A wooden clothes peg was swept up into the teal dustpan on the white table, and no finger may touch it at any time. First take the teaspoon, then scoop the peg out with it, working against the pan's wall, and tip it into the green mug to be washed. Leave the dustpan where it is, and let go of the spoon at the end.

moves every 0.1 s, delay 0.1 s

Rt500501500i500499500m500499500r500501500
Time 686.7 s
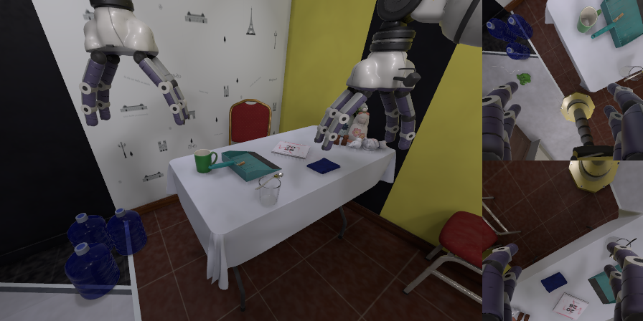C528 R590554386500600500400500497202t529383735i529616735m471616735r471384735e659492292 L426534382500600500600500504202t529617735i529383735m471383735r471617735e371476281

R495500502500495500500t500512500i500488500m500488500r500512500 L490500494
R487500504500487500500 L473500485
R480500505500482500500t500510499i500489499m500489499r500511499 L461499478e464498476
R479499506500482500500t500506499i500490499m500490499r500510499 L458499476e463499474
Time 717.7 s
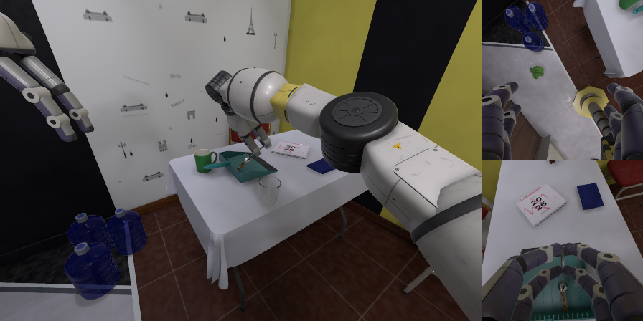C528 R519590453547583531542510410003t530486734i529515735m471513734r471487734e552531335 L374534352500600500600500504202t529617735i529383735m471383735r471617735e326485250

R494497497
R496497498
R497497498
R497497498
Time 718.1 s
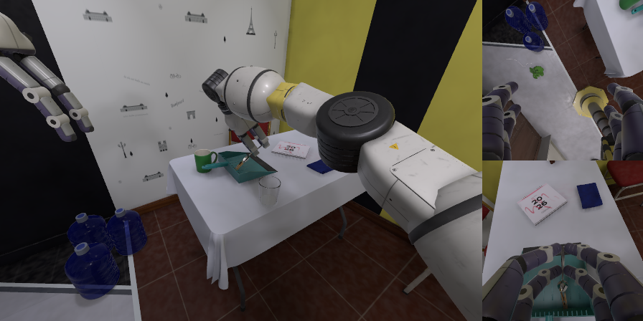C528 R517589452547583531542510410003t530486734i529515735m471513734r471487734e550530335 L374534352500600500600500504202t529617735i529383735m471383735r471617735e326485250

R497497498
R497497499
R497497499
R497498498
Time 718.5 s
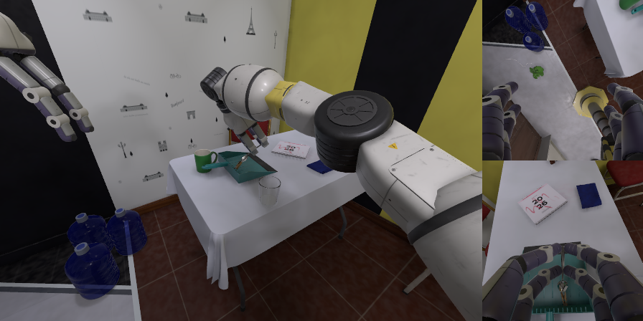C528 R516587452547583531542510410003t530486734i529515735m471513734r471487734e549530334 L374534352500600500600500504202t529617735i529383735m471383735r471617735e326485250

R497498498
R498498499
R498499499
hold
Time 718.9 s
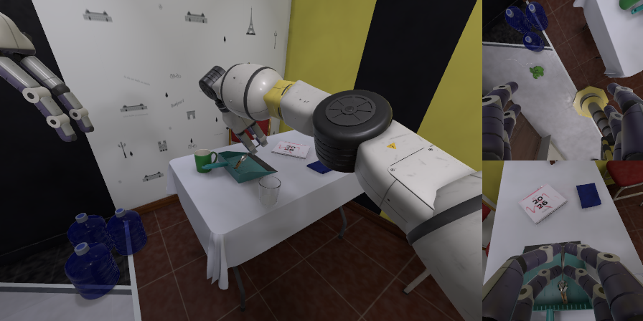C528 R515586451547583531542510410003t530486734i529515735m471513734r471487734e548530334 L374534352500600500600500504202t529617735i529383735m471383735r471617735e326485250

hold
hold
R500501500499500501500
R501501500499500502500
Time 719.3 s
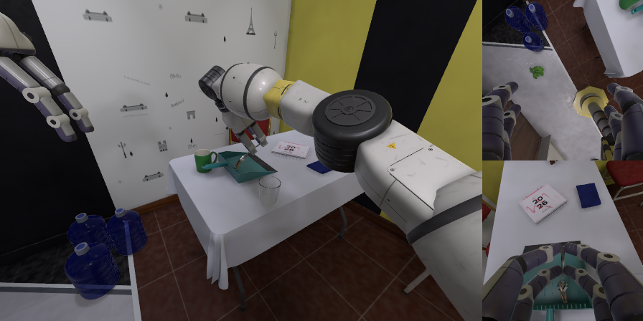C528 R515586451547583530542510410003t530486734i529515735m471513734r471487734e548530334 L374534352500600500600500504202t529617735i529383735m471383735r471617735e326485250

R502502501499500503500
R503503501499500504500
R503504501498500505500
R504504502497500506500
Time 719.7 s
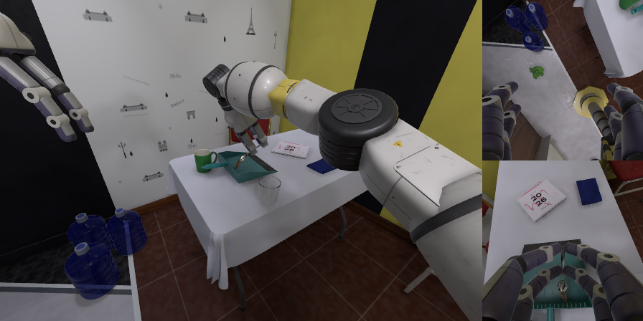C528 R515587451543586529541510409003t530486734i529515735m471513734r471487734e551529334 L374534352500600500600500504202t529617735i529383735m471383735r471617735e326485250

R504505502497500507500
R504505502498500507500
R504505502498500506500
R504505501497500506500
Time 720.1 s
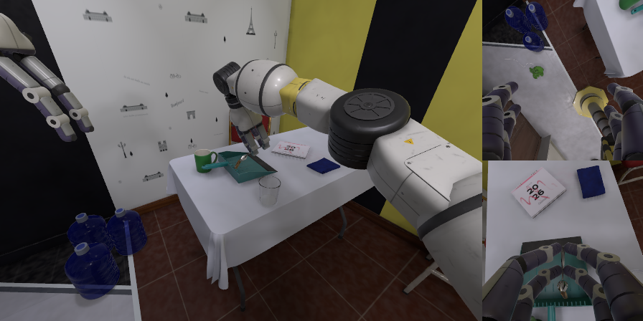C528 R517589452534590526540511409003t530486734i529515735m471513734r471487734e556529336 L374534352500600500600500504202t529617735i529383735m471383735r471617735e326485250

R504505501497500507500
R504505502498500507500
R503506502498499506500
R504505502498499506500
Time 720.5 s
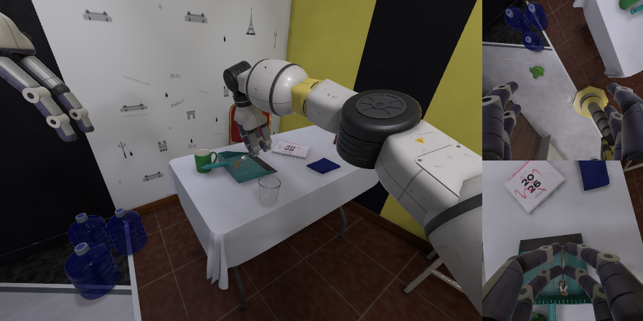C528 R518592452525594522539511409003t530486734i529515735m471513734r471487734e562530338 L374534352500600500600500504202t529617735i529383735m471383735r471617735e326485250

R504506501497500507500
R503506501497500507500
R503506502498500506500
R503505501498500506500
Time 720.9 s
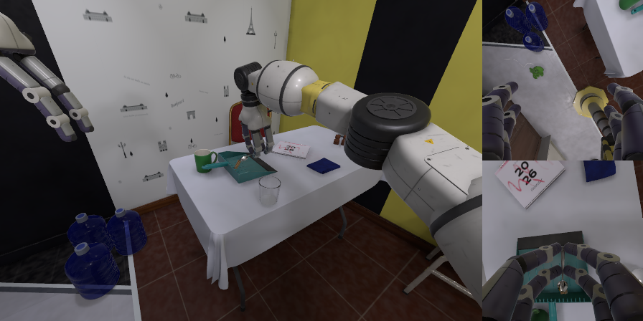C528 R519594453516597518538511408003t530486734i529515735m471513734r471487734e568531339 L374534352500600500600500504202t529617735i529383735m471383735r471617735e326485250

R503505501497500506500
R503506501497500506500
R502506501498500507500
R503506501498500507500
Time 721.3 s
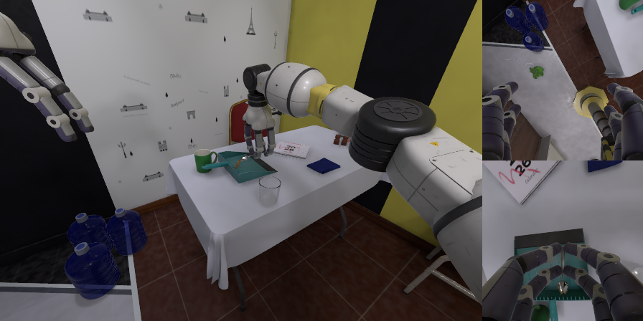C528 R520597453506599514537511408004t530486734i529515735m471513734r471487734e572533340 L374534352500600500600500504202t529617735i529383735m471383735r471617735e326485250

R503506501498500506500
R501506501498500506500
R502506501498500506500
R502507501497500507500
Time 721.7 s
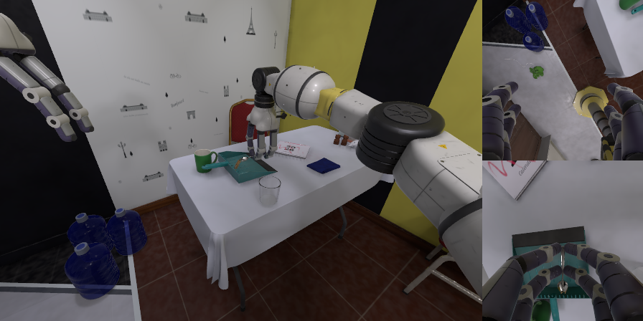C528 R520599453497599511536512407003t530486734i529515735m471513734r471487734e578535342 L374534352500600500600500504202t529617735i529383735m471383735r471617735e326485250

R501507501497500507500i500480491
R502506501498500506500
R502505500498500506500
R502506500498500506500
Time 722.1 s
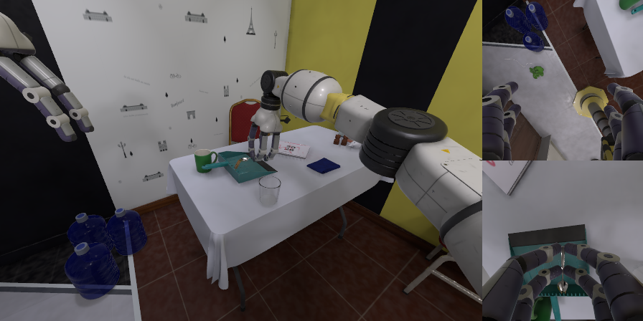C528 R520602453487599507535511407003t530486734i529515735m471513734r471487734e581538343 L374534352500600500600500504202t529617735i529383735m471383735r471617735e326485250

R501507501497500506500
R501507501497500507500
R500506500498500507500
R501506500498500506500
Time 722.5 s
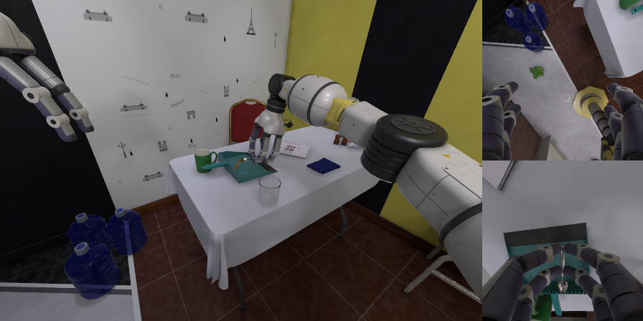C528 R520604453477597503534511406003t530486734i529515735m471513734r471487734e584542343 L374534352500600500600500504202t529617735i529383735m471383735r471617735e326485250

R501506500498500506500
R500506501498500506500
R500505501498500505500
R500504500498500504500
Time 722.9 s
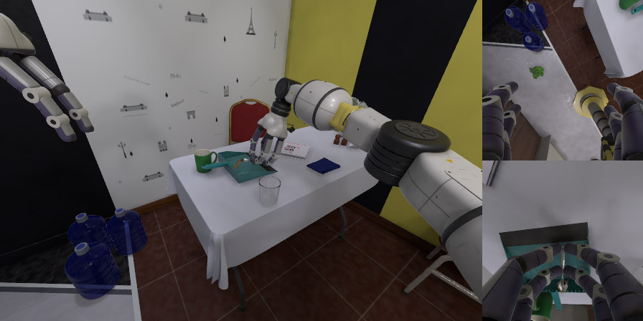C528 R520607453468595500533511406003t530486734i529515735m471513734r471487734e588545344 L374534352500600500600500504202t529617735i529383735m471383735r471617735e326485250

R499504499499500503500
R500503500499500503500
hold
hold
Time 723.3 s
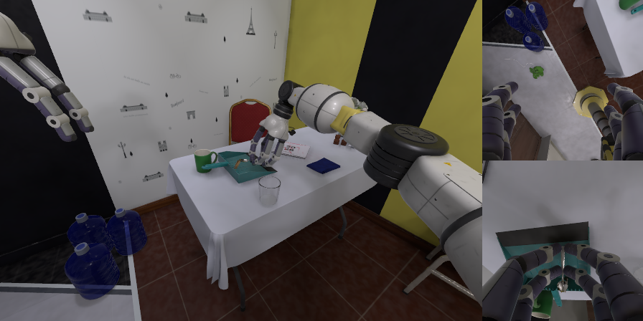C528 R520608453463593498532511406003t530486734i529515734m471513734r471487734e588548345 L374534352500600500600500504202t529617735i529383735m471383735r471617735e326485250

R500500500
hold
hold
R499501499
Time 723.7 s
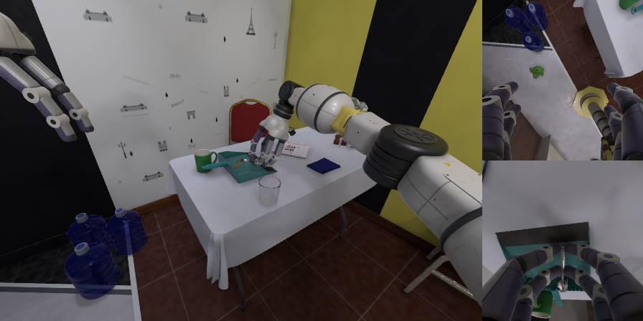C528 R520608453463593498532511406003t530486734i529515735m471513734r471487734e588548345 L374534352500600500600500504202t529617735i529383735m471383735r471617735e326485250

R498501499500500501500
R498501499
R498501499499500501500
R497501499499500502500
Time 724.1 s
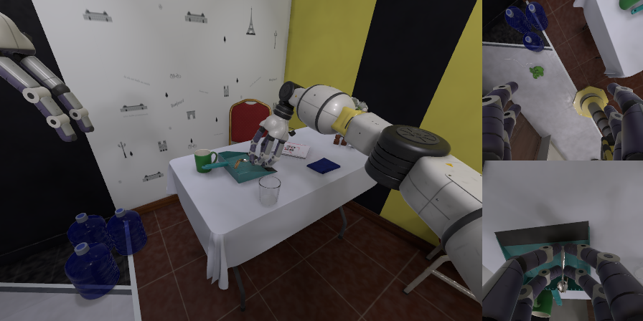C528 R519608453462593498532511406003t530486734i529515735m471513734r471487734e590548345 L374534352500600500600500504202t529617735i529383735m471383735r471617735e326485250

R497501499
R499501499500500501500
R498500499
R499500499499500501500
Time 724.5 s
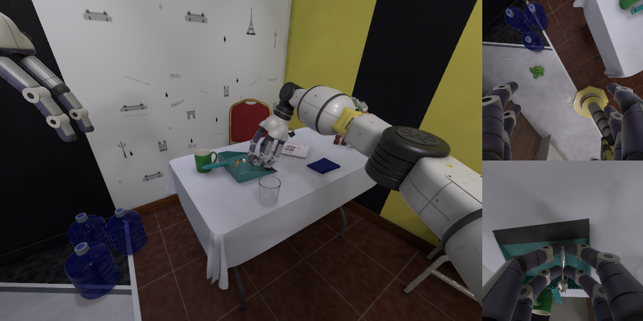C528 R518608452460592497532511406003t530486734i529515734m471513734r471487734e590549345 L374534352500600500600500504202t529617735i529383735m471383735r471617735e326485250

hold
hold
hold
R500501500501500498500
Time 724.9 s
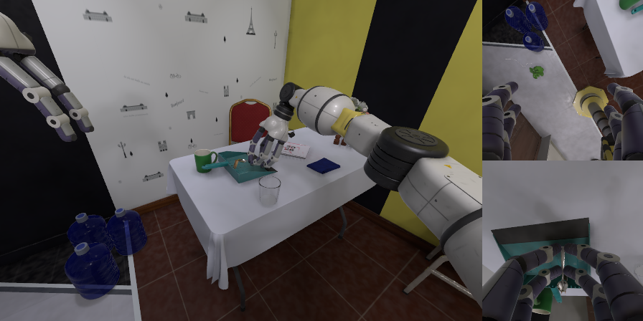C528 R518608452459591496532510406003t530486734i529515734m471513734r471487734e589549345 L374534352500600500600500504202t529617735i529383735m471383735r471617735e326485250

R500502500502500496500
R499500500503500494500
R499498501503499492500
R499496502504497490500
